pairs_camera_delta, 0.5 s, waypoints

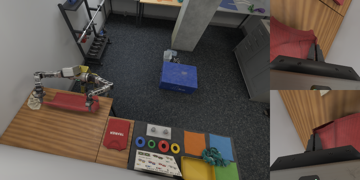R -1146 142 1434, -12 91 40, 12 -38 92, 3. L -538 241 1394, -12 91 40, -12 38 -92, 4. Base. Camera 2361, 2 -48 -87

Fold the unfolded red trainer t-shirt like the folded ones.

R: position x=-8 y=+63 z=+7 rotation rx=+1.6 ry=+0.3 rz=-0.1 grip=-1 | L: position x=-6 y=+64 z=+8 rotation rx=+1.5 ry=+0.3 rz=-0.2 grip=+2 | base forward=+0 left=+0 turn_left=+0.0
